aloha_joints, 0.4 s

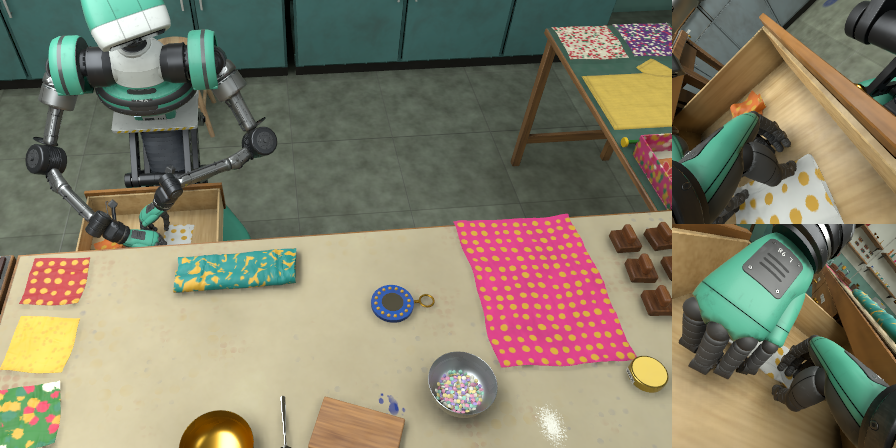R joints 43 24 -50 81 79 -63 -61, 475 7 723, 0 15 -99, 0 99 15, 22, tips 15 28 124, 21 66 125, 4 65 125, -12 66 122, -28 68 109. L joints 38 32 -59 107 58 -72 -33, 366 8 723, -1 15 -99, 1 99 15, 22, tips 15 -28 125, 21 -65 125, 4 -65 125, -12 -66 122, -27 -68 109. Torso joints 225. Base. Camera 1759 421 2270, -66 8 -75, 10 99 1
[0.670, 0.551, -1.025, 1.872, 1.005, -1.252, -0.584, 0.23, 0.015, -0.028, 0.125, 0.021, -0.065, 0.125, 0.004, -0.065, 0.125, -0.012, -0.066, 0.122, -0.027, -0.068, 0.109, 0.750, 0.411, -0.870, 1.416, 1.376, -1.104, -1.058, 0.23, 0.015, 0.028, 0.124, 0.021, 0.066, 0.125, 0.004, 0.065, 0.125, -0.012, 0.066, 0.122, -0.028, 0.068, 0.109, 0.225, 0.000, 0.000, 0.000]

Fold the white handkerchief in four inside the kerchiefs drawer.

[0.648, 0.536, -1.015, 1.859, 1.022, -1.194, -0.612, 0.23, 0.015, -0.028, 0.125, 0.021, -0.065, 0.126, 0.004, -0.065, 0.125, -0.012, -0.066, 0.122, -0.027, -0.068, 0.109, 0.766, 0.439, -0.888, 1.444, 1.333, -1.131, -1.014, 0.23, 0.015, 0.028, 0.124, 0.021, 0.065, 0.125, 0.004, 0.066, 0.125, -0.012, 0.066, 0.122, -0.028, 0.068, 0.109, 0.225, 0.000, 0.000, 0.000]
